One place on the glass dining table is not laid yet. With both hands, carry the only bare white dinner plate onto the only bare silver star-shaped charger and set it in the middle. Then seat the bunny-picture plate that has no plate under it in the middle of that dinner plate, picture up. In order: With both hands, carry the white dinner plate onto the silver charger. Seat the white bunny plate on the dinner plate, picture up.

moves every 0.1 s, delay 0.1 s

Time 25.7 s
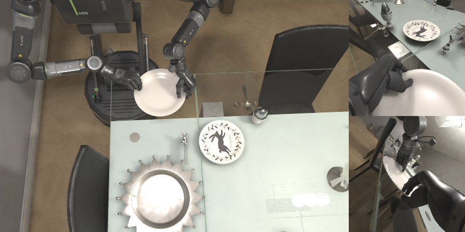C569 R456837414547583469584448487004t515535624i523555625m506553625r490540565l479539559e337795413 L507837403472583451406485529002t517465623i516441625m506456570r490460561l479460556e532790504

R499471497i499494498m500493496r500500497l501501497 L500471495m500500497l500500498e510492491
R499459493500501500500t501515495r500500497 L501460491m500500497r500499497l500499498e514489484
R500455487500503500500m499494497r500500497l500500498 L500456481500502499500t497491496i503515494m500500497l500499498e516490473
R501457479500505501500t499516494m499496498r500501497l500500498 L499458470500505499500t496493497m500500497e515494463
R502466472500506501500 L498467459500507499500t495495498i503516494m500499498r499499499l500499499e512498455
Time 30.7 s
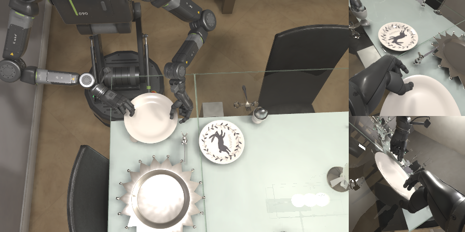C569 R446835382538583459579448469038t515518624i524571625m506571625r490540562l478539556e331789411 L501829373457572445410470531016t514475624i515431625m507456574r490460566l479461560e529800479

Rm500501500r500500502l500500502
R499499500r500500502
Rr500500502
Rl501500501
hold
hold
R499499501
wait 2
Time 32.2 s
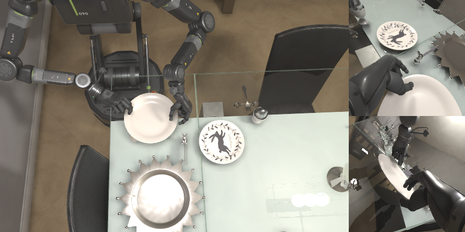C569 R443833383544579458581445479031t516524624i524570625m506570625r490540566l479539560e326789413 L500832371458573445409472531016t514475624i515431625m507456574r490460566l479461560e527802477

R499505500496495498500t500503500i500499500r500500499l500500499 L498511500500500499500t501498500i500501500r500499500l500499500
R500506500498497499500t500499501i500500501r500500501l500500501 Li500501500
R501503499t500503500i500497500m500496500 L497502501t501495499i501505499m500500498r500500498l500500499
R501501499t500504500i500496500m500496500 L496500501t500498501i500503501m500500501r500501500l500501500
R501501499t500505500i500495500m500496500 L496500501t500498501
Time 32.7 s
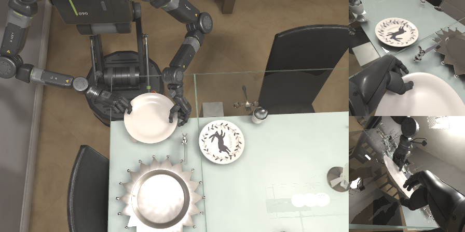C569 R443836384549576457580442489026t515527624i524568626m506567625r490540566l478539560e325793417 L500837371459574446409473531012t515472624i515434625m507456573r490459566l479460559e525804478

R502501499t500504500i500496500m500496500 L496500500t499499501i499502501r500500501
R502502499t500504500i500495500m500496500 L496500500t500496499i500504499m499500500
R502502500t500504500i500495500m500496500 L496500500t499498500i500504500
R501502500t500504500i500495500m500496500 L497499500t500497499i501504499
R501500500t500504500i500495500m500495500 L497499501t500493498i501508497m500500498r500500498l501499498
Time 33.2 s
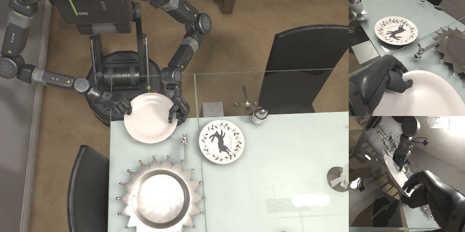C569 R444837383549576457580442489012t515534624i524561625m506560625r490540566l478539560e326794418 L498837371459574446409473531005t515467624i515438625m506456574r490460566l478461560e524804478

Rt500504500i500499500m500495500 Lt501486496i502514495m500500497r500500497
R500500499t500504500i500501500m500495500 Lt501485495i502515494m500500497r500500497l501499497
Rt500504500m500495500 L498499500t501489497i502513496m500500497r500500497
Rt500503499i500497499m500499499l500500499 Lt501488496i503514495m500500497r500500497l500500498
Rt500510496i499494498m500497497r500500498l501500498 Lm500500497r500500497l500500498
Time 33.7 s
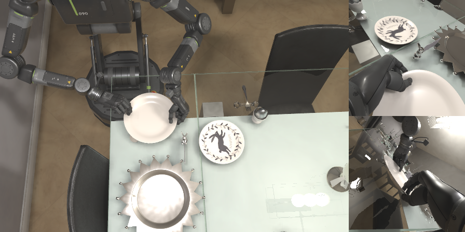C569 R445837383549576457580442489004t515538625i524559626m506554626r490540566l478539560e327794418 L497837372459574446409472531000t516462623i516442624m506456571r490460562l479460556e524805478

R499500500t501516493i499491497m499494496r500500497l501500497 Lt500488496i503515495m500500497r500500497l500500498
R499494500t501517493m499492496r500500497e499493493 L500493499m500500497l500499498e505496497
R499483500t501515494r500500497l501500497 L500483499i501515494m500500497r500499497l500499498
R499468498t501516494i498493498r500500497 L501468497
R499457496r500500497l501500498 L501457495t499487495m500500497l500499498
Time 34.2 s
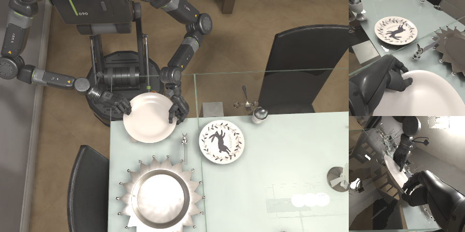C569 R445835383550576457580441489001t516539624i524556625m506554624r490540563l479539557e326792416 L497835371459574446409472531000t517463624i517443625m506456566r490460558l479459553e526804477

R500450492500502500500r500500497l500500498 L501450488500502499500r499499499
R502450486500504501500 L502449479500504499500e509487467
R504457478500505501500r500501497l500500498 L503456467500505499500e506487459
R507465471500507501500 L504465457499507499500i502513495m500499499r500498499e501488455
R508476466500508500500 L504476450499508499500e495490455
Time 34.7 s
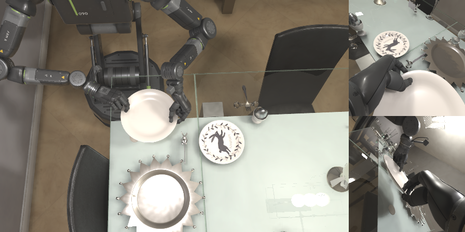C569 R446813377548576455580441486001t516539624i523556625m506554624r490540559l479539553e326775404 L498814364457574448411472535000t517463623i516444624m506456563r490458556l478458551e529799464

R509483462500508500500m500493497r499501498l500501499 L505483447499508499500e491490456
R508489459500508500500 L505489445500507500500e488490456
R508493459500508500500 L504493445500507499500e485489456
R509495458500507500500t500516494r500502499l500501499 L504495444499507499500e483488457
R509496457500507500500 L505496444498506499500e481485458
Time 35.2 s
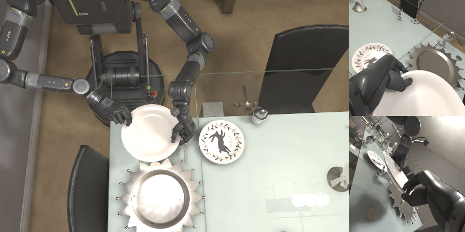C569 R451806358541576450577442475001t516539624i523556625m507554625r490541556l478540552e335768397 L501807338450574455416471546000t517463623i516444624m506455562r490457556l478458551e525794442

R509498456500506501500 L505498444499506499500
R509498457500506501500e526495492 L504498445499506499500
R509499458500506500500e528496493 L504499446499506499500
R508500460499507500500e528497494 L504500449499505499500
R507500466499506500500e527498495 L503500455499505499500
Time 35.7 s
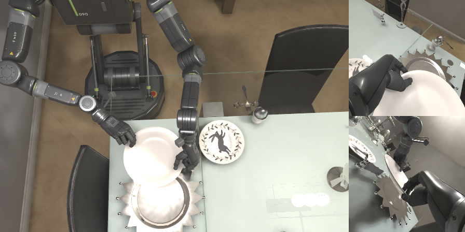C569 R456806336536576446575442467001t516539624i523556625m507554625r490543556l478541551e347766394 L503806311445573461422471555000t517462623i516444624m506455562r490457556l478458551e514784421

R505500475500504500500e522500497 L502500466t498488495
R503500485500503500500e515500499 L501499479499502499500
hold
R499499500
hold
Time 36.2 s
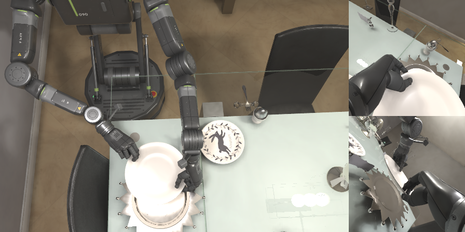C569 R459807324532576443572441463001t516539624i523556625m507554625r490543556l478541551e356766393 L504807295442573464426471560000t516463623i516444624m506455562r490457556l478458551e504771407

hold
L499498501499500499500
hold
R499498502e500498498 Le501503499
R499497502e500499496
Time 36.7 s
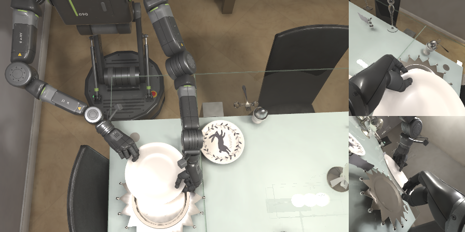C569 R459807324532576443572441463001t516539624i523556625m507554625r490543556l478541551e355766393 L504807295443573463425472560000t517463623i516444624m506455562r490457556l478458551e504771407

Re498499495 L499497502e503509499
Re498499494 Le503510498
Re497499493 L499496501e504513498
R499497502e497500492 L500496501e505514497
Re497501491 Le506516497
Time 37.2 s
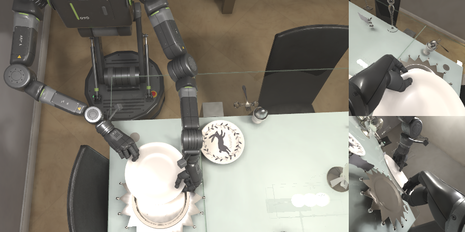C569 R459807324532576443572441463001t516539624i523556625m507554625r490543556l478541551e354767390 L504807296443573463425472560000t517463623i516444624m506455562r490457556l478458551e506776407

Re496501491 Lt497487496e506517496
R498496501e496501490 Le506518496
Rt499516494m499494497l500501500e496501490 L499496502e507519495
Re496502489 Le507520494
Re496503489 L499496501e507521493
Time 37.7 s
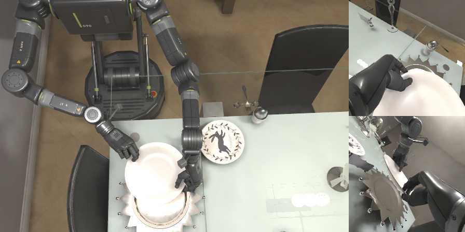C569 R459807324532576443572441463001t516539624i523556625m506554625r490543556l478542551e352769386 L504807296443573463425472560000t516462623i516444625m506455562r490457556l478458551e509785406

Re496503489 Le506521492
Re497504489 L499496501499500499500e506520491
Re497504490 Le506520491
Re497505490 Le505519490
Re497505490 Le505519490
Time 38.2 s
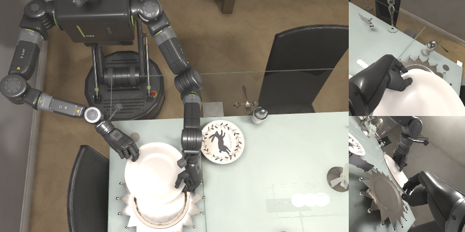C569 R459806324532576443572441463001t515539624i523556625m506554625r490543556l478542551e350772381 L504807296443573463425472560000t516462624i516444625m506455562r490457556l478458551e513795402

Re498505490 Le505519489
Re498505490 Lt496488495i503514494e504519488
Re498506490 Le504519488
Re498506491 Le504518487
R499498502e499507491 Le504518487
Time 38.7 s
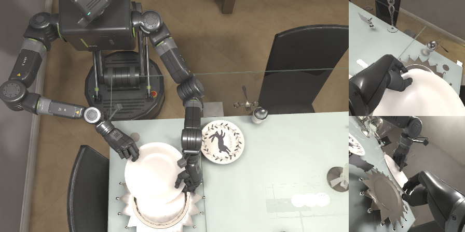C569 R459806324532576443572441463001t515539624i523556625m506554625r490543556l478542551e348775376 L504807296443573463425472560000t517462623i517444625m506455562r490457556l478458551e516805397

Re499507491 L500498501e503518486
Re499506493 L500498501e502515488
R499498502e500505494 Le502513490
R498498502e500504496 L499498501e501509492
Re500505496 Le500509493
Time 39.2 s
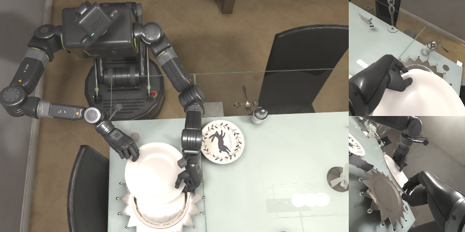C569 R459806324532576443572441463001t515539624i523556625m506554625r490543556l478542551e347779372 L505806296443573463425472560000t517463623i517444624m506455562r490457556l478458551e517813392

R498500501e500504497 Le500507494
hold
L500500501
hold
hold
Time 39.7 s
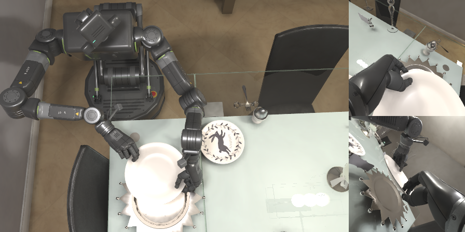C569 R459807324532576443572441463001t515539624i523556625m506554625r490543556l478542551e347780371 L504807296443573463425472560000t517463623i517444624m506455562r490457556l478458551e518816389

hold
hold
hold
R501500494500502501500 L500501491500501499500
R503502485500503501500 L501503479500503499500
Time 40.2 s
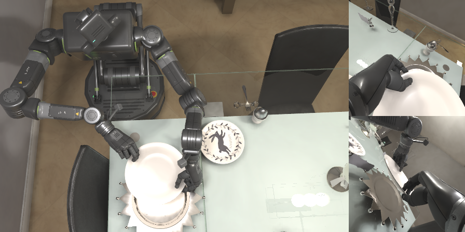C569 R459807324532576443572441463001t515539624i523556625m506554625r490543556l478542551e347780371 L504807295443573463425472560000t517463623i517444624m506455562r490457556l478458551e518816390

R506508475501505501500 L501507466500505499500
R508514470501506500500 L502513460499506499500
R508522470500506500500t499515494 L502522460499506499500
R508530473500505500500e522526493 L502529464499505499500
R505537480e516528494 L501535474
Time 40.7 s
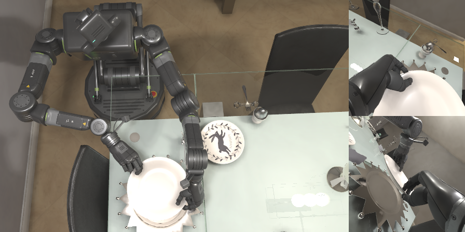C569 R463814311527576441569442456001t515539624i523556625m506554625r490543556l478542551e354785369 L506814278439573469431471566000t517463623i517444624m506455562r490457556l478458551e509806383

R502539487500502500500e511530496 L501538485
R500533494e506527498 L500533494
R500525499e503521500 L500524499498500499500
R499514502e503512500 L499512502
Re502505500 L499504502
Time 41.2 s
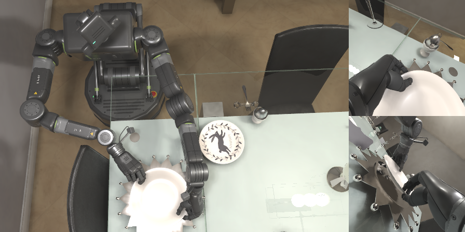C569 R464830306526576440567442455001t515539624i523556625m506554625r490543556l478542551e359798367 L506831272439573470432471568000t517463623i517444624m506455562r490457556l478458551e504806380

hold
R499499502
hold
R499500503 L500499503
R499502503 L500502503t495487495
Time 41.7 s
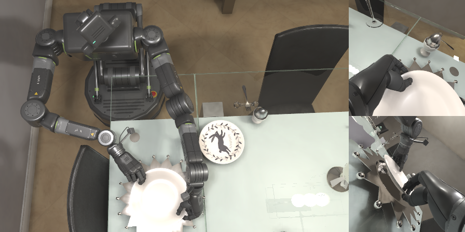C569 R464831306526576440567441455001t515539624i523556625m506554625r490543556l478542551e359799367 L506831272439573470432471568000t517463623i517444624m506455562r490457556l478458551e504807380

R499505503 L500505504
R499506503 L500505503
R499505503 L500504503
R499504502 L500503502
R499502502t499508497i500496498m500496498 L500501503
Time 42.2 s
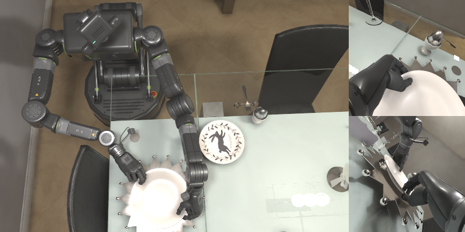C569 R464834306526576440567441455001t515539624i523556625m506554625r490543556l478542551e359802367 L506834272439573470432471568000t517463623i517444624m506455562r490457556l478458551e504810381

R499499502t500501500i500499500m500499500
R499496502t500499500i500501500m500501500
R499495502t500499500i499502500m500502500 L499498502
R499495502t500498500i500502500m500503500
R499495502t499498499i500503500m500504500
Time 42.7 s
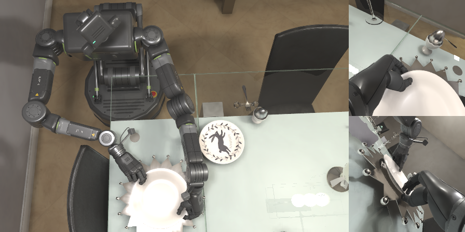C569 R464834306525576440568442455005t516536625i523558625m506555625r490543556l478542551e359802368 L507835272439573470432471568000t517462623i517444624m506455562r490457556l478458551e505810381

R499494502t499493499i500508500m500509500r500499502l500499501 Lt497493497i501508497
R499494501t499486499i500512500m500514500r500498506l501498505 Lt500499500i500501500
R499494501t499483499i500512500m500514500r500499504l501499503 L499496502t500501500i500499500
R499495501t499486499r500497504l501499505 L499496502t500502500i500499500
Rt499490499r500498504l501499504 L498496502t500503500i500499499
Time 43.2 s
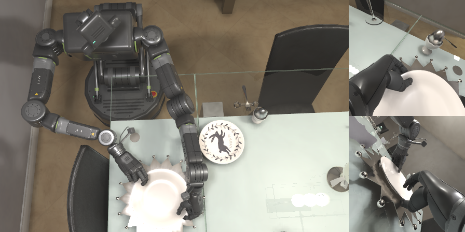C569 R464832306525576440568442455036t515521623i523571625m506571625r490541560l478540555e359800367 L507835272439573470432472568000t517463623i517441625m506455562r490457556l478458551e505810381

R499499501t500493500 L498496502t500503500i500498499
Rt500496501r500500502l500500502 Lt499509501i499491500m500500502r500501502l500501502
Rt500497501r500500502 L499496502t499512501i499487501m500501507r500502506l500501503
Rt501498501l500500501 L499496502t499510501i499488500m500501506r500501504l501503504
Rt501499501r500501501 L499496502i499491500m500500506r500503504l501501505
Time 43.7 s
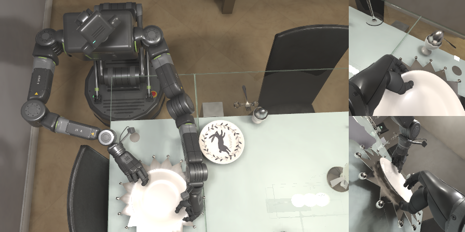C569 R464831306525576440568442455041t514517623i523573625m506573625r490539565l478540559e359800367 L506834272439573469432472568016t516474624i516429625m506456567r490459560l478460554e505810381

Li499499500m500500505r500502504
Rt501499501 L499498502t500501500i500503500m500501505l500500503
Rt501500501 Li500504500r500500502
Lr500500502l500500502
Rt501500501
Lr500499501
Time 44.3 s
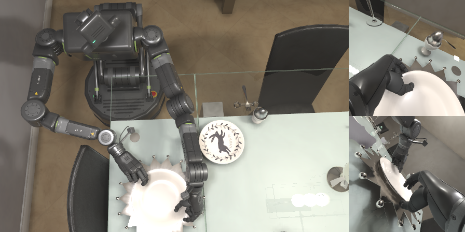C569 R464832306525576440568442455039t514519624i523573625m506573625r490540566l478539559e359800367 L506834272439573469432472568020t515477624i515427625m506457574r490461565l478461560e504810381

Rt502500501 Li500501500
L499498503
L499498504
hold
hold
R499499501
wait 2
Rt501498499 Le501495500
